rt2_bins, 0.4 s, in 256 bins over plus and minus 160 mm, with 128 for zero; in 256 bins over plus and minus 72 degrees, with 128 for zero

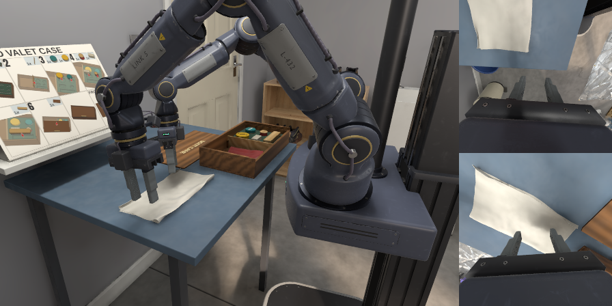R 513 77 70, -12 8 -99, 41 -91 -12, 60. L 456 311 109, -15 3 -99, -98 15 16, 40. Base. Camera 106 796 451, 28 -88 -39, -95 -31 1

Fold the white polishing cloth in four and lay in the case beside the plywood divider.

0 119 156 122 120 119 82 116 71 170 147 125 116 128 163 128 128 128
